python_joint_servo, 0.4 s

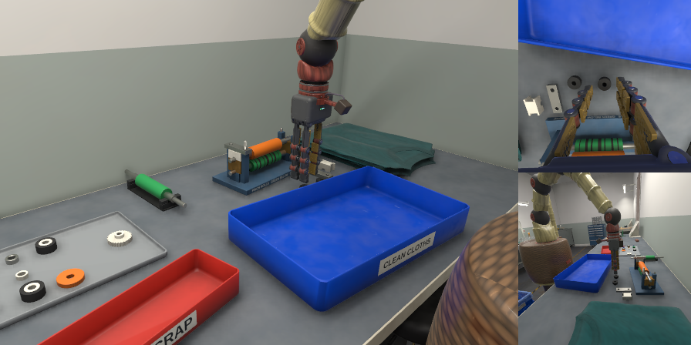R joints 16 33 33 76 0 38 -26, 649 -172 65, 1 0 -100, -18 98 0, 42. Torso joints 245. Base. Camera 28 470 434, 72 -58 -39, -62 -79 2
arm.servo_j([0.274, 0.569, 0.568, 1.322, 0.006, 0.670, -0.457])
arm.gripper.move(0.042)
torso.move(0.245)
base.move(0.000, 0.000, 0.000)

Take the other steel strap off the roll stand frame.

arm.servo_j([0.262, 0.464, 0.503, 1.342, 0.005, 0.822, -0.444])
arm.gripper.move(0.036)
